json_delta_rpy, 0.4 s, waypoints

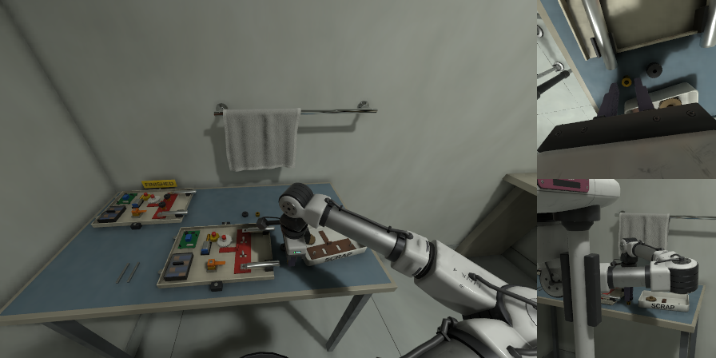R 570 -90 23, 0 -1 -100, 100 2 0, 28. Base. Camera 258 -5 520, 83 -5 -56, -6 -100 0

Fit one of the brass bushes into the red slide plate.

{"arm": {"position": {"x": 0.1, "y": 1.0, "z": -19.1}}, "base": {"forward": -0.1, "left": 0.1, "turn_left": 0.0}}
